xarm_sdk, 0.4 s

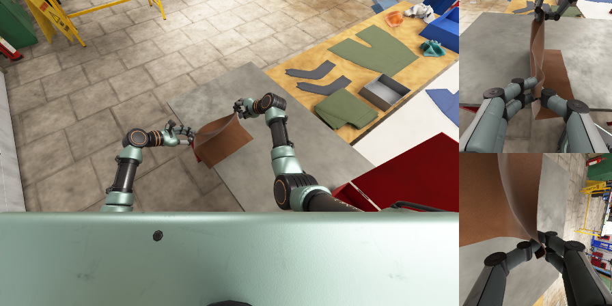R 668 -40 1005, 51 50 -70, 53 46 71, 0, tips 0 -1 142, 12 3 145, -12 3 144. L 528 168 1001, 47 -67 -58, -82 -58 0, 0, tips 0 4 142, 12 -5 145, -12 -4 144. Base. Head 0 63. Camera 117 1 1637, 45 0 -89, 0 -100 0
right.set_servo_cartesian([668.2, -39.7, 1004.7, 134.5, -1.6, 133.0])
right.set_gripper_position(0)
right.move_thumb(0.0, -0.8, 141.6)
right.move_index(11.5, 2.8, 144.5)
right.move_middle(-11.5, 2.7, 144.4)
left.set_servo_cartesian([527.6, 167.9, 1001.0, 180.0, -54.8, -54.8])
left.set_gripper_position(0)
left.move_thumb(0.0, 3.6, 142.0)
left.move_index(11.5, -5.4, 144.8)
left.move_middle(-11.5, -3.8, 144.2)
base.move(0.0, 0.0, 0.0)
head.move(0.0, 63.1)

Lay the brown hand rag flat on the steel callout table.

right.set_servo_cartesian([690.4, -24.4, 978.6, 134.4, 0.0, 133.5])
right.move_thumb(0.0, 15.2, 131.6)
right.move_index(11.5, -10.8, 137.2)
right.move_middle(-11.5, -10.3, 137.3)
left.set_servo_cartesian([550.3, 184.6, 973.2, 180.1, -54.7, -54.8])
left.move_thumb(0.0, -13.2, 132.0)
left.move_index(11.5, 9.4, 137.3)
left.move_middle(-11.5, 9.7, 137.3)
base.move(0.0, 0.1, 0.0)
head.move(-0.1, 63.0)
